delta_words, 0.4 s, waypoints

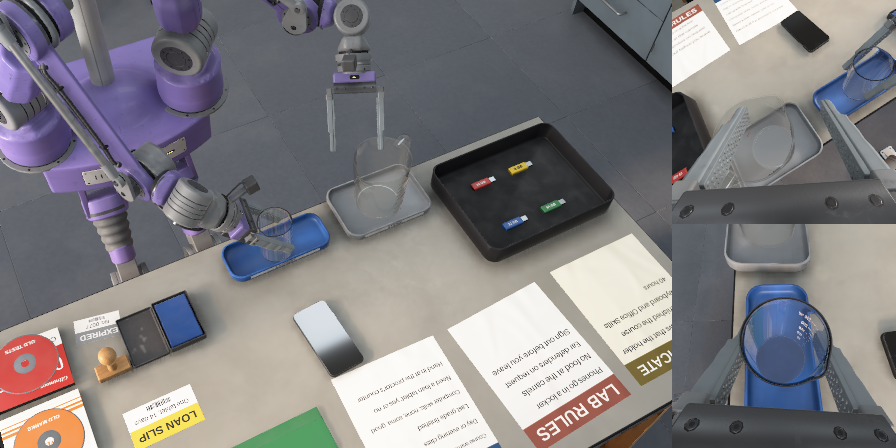R -82 1246 881, 66 71 24, 34 0 -94, 69. L 65 1100 990, 6 71 -71, -100 8 0, 80. Camera 1302, 2 81 59, 100 -2 0

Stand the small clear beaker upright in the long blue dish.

R right 0 tipaway 0 open 11 L right 0 cw 1
